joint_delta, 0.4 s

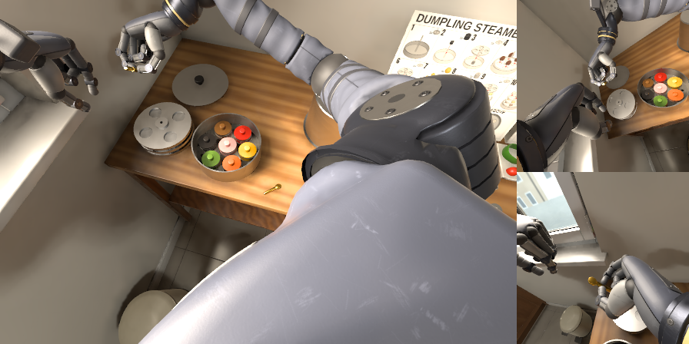R joints 42 40 -26 92 95 -70 19, 556 -142 1157, -32 72 -62, 91 41 0, 0, tips 18 36 106, 19 54 108, 6 45 63, -10 43 56, -22 42 50. L joints 79 21 -64 105 69 -81 26, 500 -39 1213, 0 0 -100, -62 78 0, 10, tips 15 -29 124, 15 -64 125, 7 -44 74, -10 -40 66, -21 -39 60. Torso joints 830. Base. Head -45 65. Camera 93 -43 1519, 30 -30 -91, -71 -71 0

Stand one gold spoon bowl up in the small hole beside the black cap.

R435431540378620492391501t500504498i501495497m500500500r500499500l501500500 L498494497492497505495499t500500500i500500500m500500500r500499499l499500499 E501500
